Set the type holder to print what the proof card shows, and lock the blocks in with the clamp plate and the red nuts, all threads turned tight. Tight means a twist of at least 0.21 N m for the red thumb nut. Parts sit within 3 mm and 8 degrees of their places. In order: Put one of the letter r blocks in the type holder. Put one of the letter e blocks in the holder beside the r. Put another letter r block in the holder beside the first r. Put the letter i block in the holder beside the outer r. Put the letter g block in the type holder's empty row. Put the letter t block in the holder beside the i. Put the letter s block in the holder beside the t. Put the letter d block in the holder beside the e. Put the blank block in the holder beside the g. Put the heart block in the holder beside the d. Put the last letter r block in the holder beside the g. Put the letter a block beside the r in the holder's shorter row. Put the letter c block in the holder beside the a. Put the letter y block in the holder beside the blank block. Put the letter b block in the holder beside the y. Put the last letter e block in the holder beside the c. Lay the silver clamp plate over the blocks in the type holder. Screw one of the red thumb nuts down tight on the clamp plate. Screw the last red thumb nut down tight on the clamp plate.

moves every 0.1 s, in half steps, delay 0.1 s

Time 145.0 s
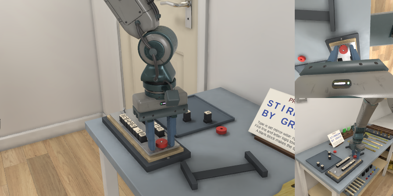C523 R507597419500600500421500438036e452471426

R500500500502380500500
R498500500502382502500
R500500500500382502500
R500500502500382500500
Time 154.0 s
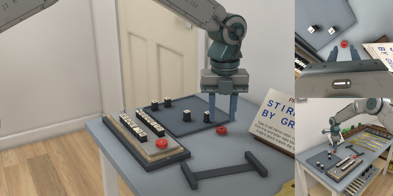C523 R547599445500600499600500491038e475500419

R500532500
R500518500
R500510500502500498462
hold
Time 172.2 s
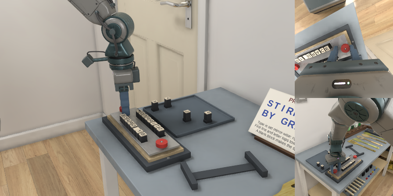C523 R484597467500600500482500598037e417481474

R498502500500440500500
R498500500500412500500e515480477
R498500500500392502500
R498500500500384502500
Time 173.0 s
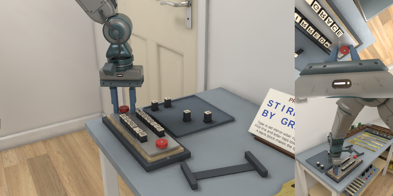C523 R484597467500600500400500494037e426473461

R500500500500382500500
R500500500502384500500
R498498500502384502500
R500500500500384502500
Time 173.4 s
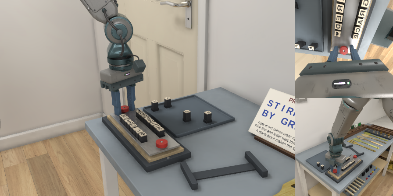C523 R484597467500600500449500414037e432469452

R500500500500384500500
R500500500502382500500e522494468
R498500500502382502500
R498500500500384502500
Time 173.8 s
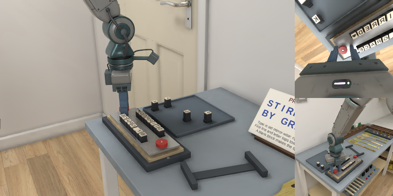C523 R483597467500600500523500403037e437468445

R500500500500384500500
R500500500502384500500
R500500500502384500500
R500498500502384500500
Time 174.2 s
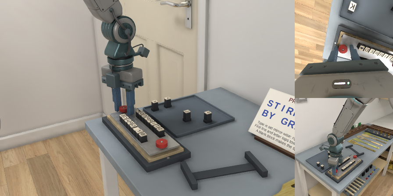C523 R484597467500600500589500455037e442467438

R500498500502384500500
R500500500500382500500
R500500502500382500500
R498500502502384500500
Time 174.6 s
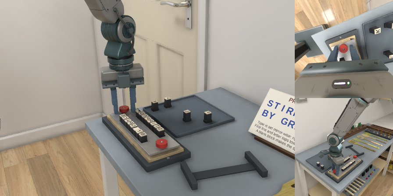C523 R484597467500600500592500540037e448468430

R498500500502384500500
R500500498502384500500
R500500500502384500500
R500500500502384500500e522512468
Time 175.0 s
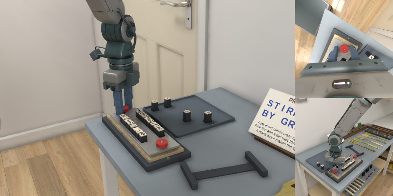C523 R484597467500600500529500596037e454471421

R500500500502384500500
R500500502502382500500
R500500500502386498500
R500498500502402498500
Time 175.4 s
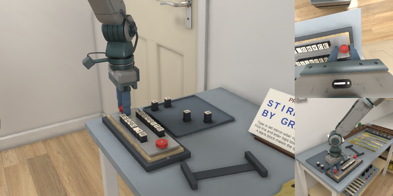C523 R484597467500600500446500584037e458474414

R498500500500426500500
R500500500500458500500
hold
hold
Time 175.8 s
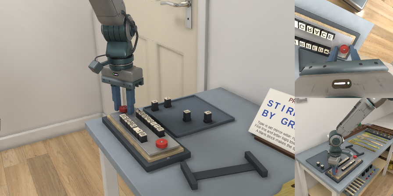C523 R484597467500600500419500559037e461476411

hold
R500500500500500500464
R500500500
hold
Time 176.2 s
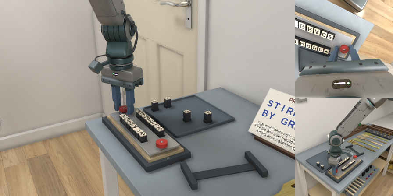C523 R483597467500600500419500559027e461476411

hold
R502500498500506500500
R502500498500530500500
R500500498500558500500
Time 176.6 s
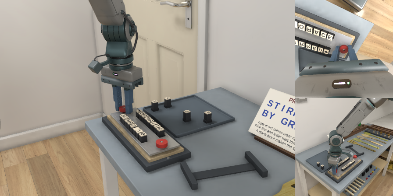C523 R483597467500600500429500571027e460475411

R500500498498588502500
R500502498498608502500
R500502498498618500500
R500502498498620500500
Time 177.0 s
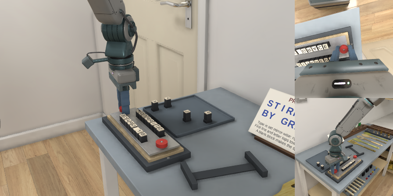C523 R483597467500600501489499599027e456472418

R502502496496618502500
R502502496496618502500
R502502496496618502500
R502502496496618502500
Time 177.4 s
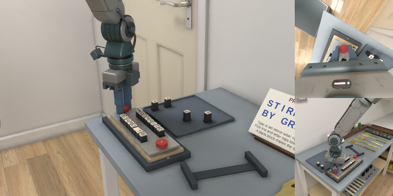C523 R483597468500600501576499565027e450469426

R503502494496620502500
R501502494496620502500
R501502494496618502500
R501502494496618502500
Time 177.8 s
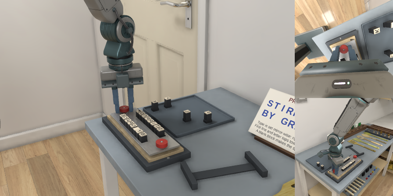C523 R483597468501600501600499494027e445467434

R501502494498618502500
R503502494498620502500
R503502494498620502500
R503502494498618502500
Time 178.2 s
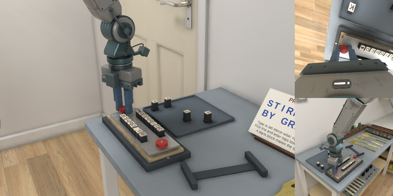C523 R483597468500600501550500413027e440467441

R503502494498618500500
R503502494498618500500
R503502494498620500500
R503502492496620500500
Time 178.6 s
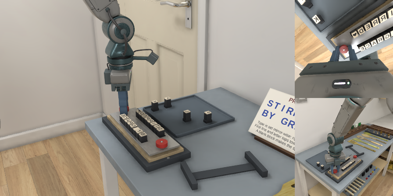C523 R483597468500600501476501403027e435468448

R503502492496618500500
R503502492496618500500e470516549
R503502492496618500500e470520549
R503502492496618500500e473522547
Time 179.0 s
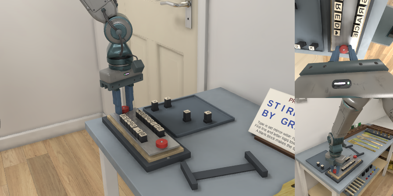C523 R483597468500600501411501455027e429471457

R505502493498620500500e473522543
R505502493498620500500
R505502493498618500500
R505502493498618500500
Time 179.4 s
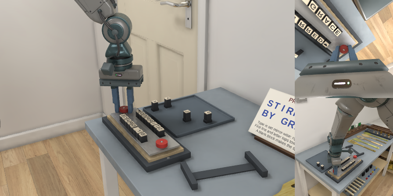C523 R483597468500600501408500540027e423475465

R505502493498620500500
R505502493498616500500
R505502493498600500500
R507502493498578500500
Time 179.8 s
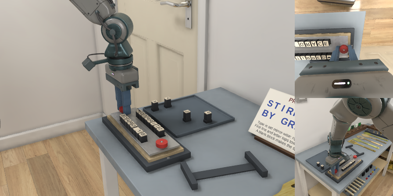C523 R483597468500600501466499594027e418480473

R507502493498544500500
hold
R505502493498504498500
hold
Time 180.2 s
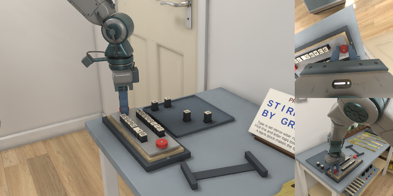C523 R483597468500600501485499599027e417482474

hold
R505502491498500498510
hold
hold
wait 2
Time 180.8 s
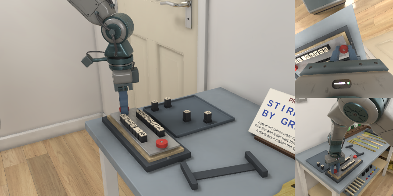C523 R484597467500600501486499599037e417482474

hold
R500500498498494500500
R500500500498470500500
R500502500500440500500
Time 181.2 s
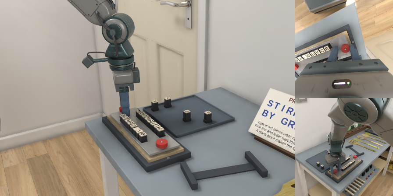C523 R484597467500600500471500596037e418481474

R498502500500410502500
R500500500500390502500
R498500500500382502500e522476468
R498500498500380500500
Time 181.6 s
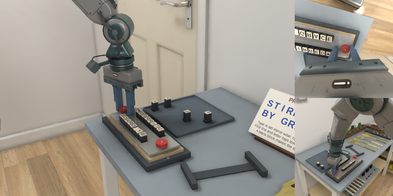C523 R484598467500600500411500545037e422476467

R500500500502380500500
R500500500502380502500
R500500498500380502500
R500500502500380500500
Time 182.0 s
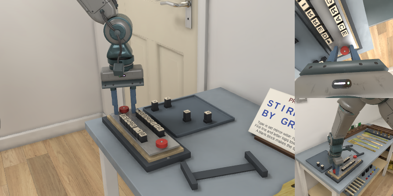C523 R484597467500600500405500469037e428472459

R500500502502380500500
R500500500502380502500
R500500500500382502500
R500500502500382500500
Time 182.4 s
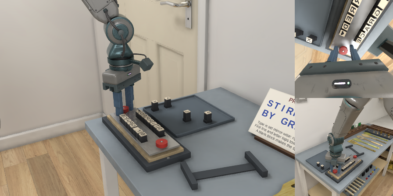C523 R484597467500600500464500407037e434469450

R498500502500380500500
R498500498500380502500
R500500500502380502500
R500498500502380502500e522498466
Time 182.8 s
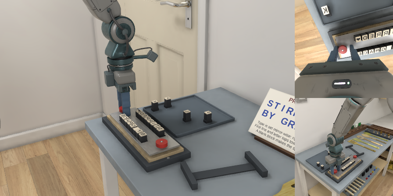C523 R484597467500600500551500414037e440468442

R500498500502382500500
R500500502502382500500
R500500500502380500500
R500500500500380500500
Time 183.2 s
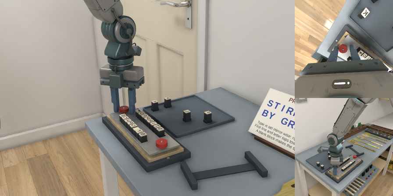C523 R484597467500600500599500485037e444468435

R498500500500380500500
R500500500502382500500
R500500500502382500500
R500500500502384500500
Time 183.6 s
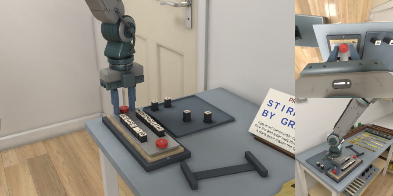C523 R484597467500600500566500575037e450469427

R498498502502400500500
R500498500502424500500
R500500500500456500500
hold
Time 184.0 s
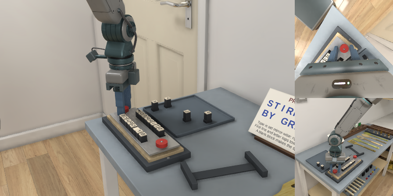C523 R484597467500600500525500597037e454471421

hold
hold
R500500498500502500463
hold
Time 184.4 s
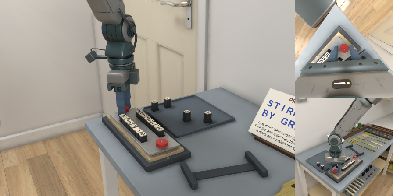C523 R484597467500600500525500597026e454471421

R500500500500500500500
hold
R498500498500504500500
R498500498500528500500
R498500498500556500500
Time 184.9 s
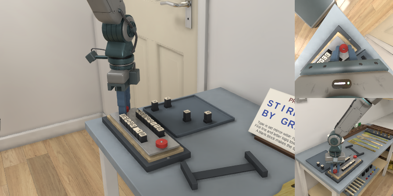C523 R484597467500600500532500595026e453470422

R498500498500584500500
R498500498498602500500
R498500498498610500500
R500500500498610500500
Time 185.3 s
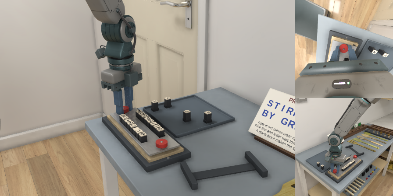C523 R484597467500600500580499560026e449468428

R500500500498610502500
R502502500498612502500
R502502498498612500500e473498541
R502502498498610500500
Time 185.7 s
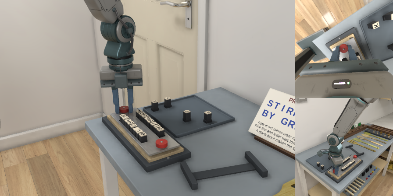C523 R483597467500600500598500482026e443468436

R502502498498610500500
R504502498498612500500
R504502496498612498500
R504502496498610498500
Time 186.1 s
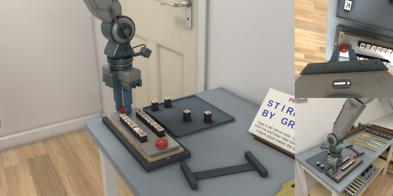C523 R483597468499600500553501415026e438468443

R505502494498610500500
R505502494498612500500
R505502493496612500500
R505502493496612500500
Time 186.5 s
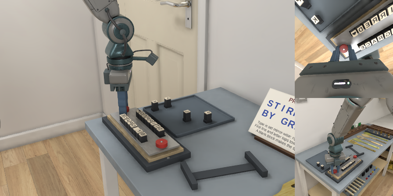C523 R483597468500600501464501407026e434469450

R505502493496612500500
R505502491496610500500
R505502491496610500500
R505502491496608500500
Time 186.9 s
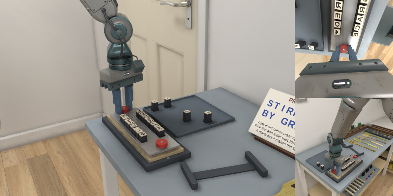C523 R483597468500600501407500463025e428471458

R505502491496594500500
R505502491496574500500
R505502491498542500500
R503502490498516500500
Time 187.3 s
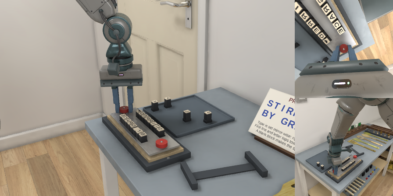C523 R483597468500600501401500514025e425473463

hold
hold
R503502488498502500513
hold
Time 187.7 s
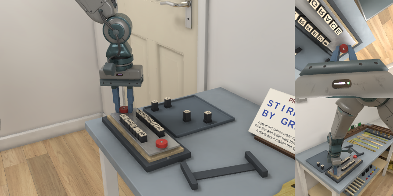C523 R483597468500600501401500516038e425473463

hold
R500500500
R500486502
R500462500
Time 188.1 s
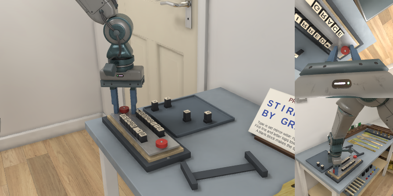C523 R484597467500600500401500516038e425473463

R503434494500500500540
R510410485500500500540
R519398472500500500540e466456464
R527394459500500500540
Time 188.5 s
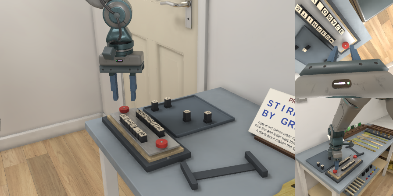C523 R485582465500600500401500516038e418465456

R534404446500500500540
R541418436500500502540
R541438438498500502536
R534458448
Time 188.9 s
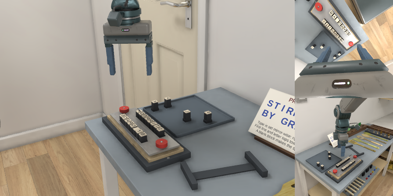C523 R494561451500600500401500516110e417459447

R522476466
R510488485
hold
hold
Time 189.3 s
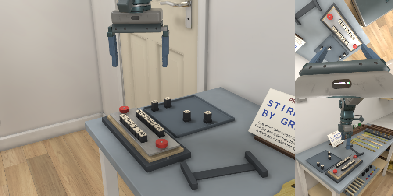C523 R496557446500600500401500516110e419458445

hold
hold
hold
hold
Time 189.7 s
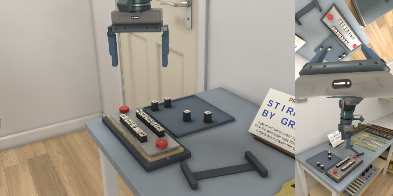C523 R496557446500600500401500516110e419458445

hold
hold
hold
hold
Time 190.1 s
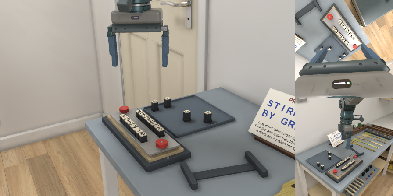C523 R496557446500600500401500516110e419458445

done
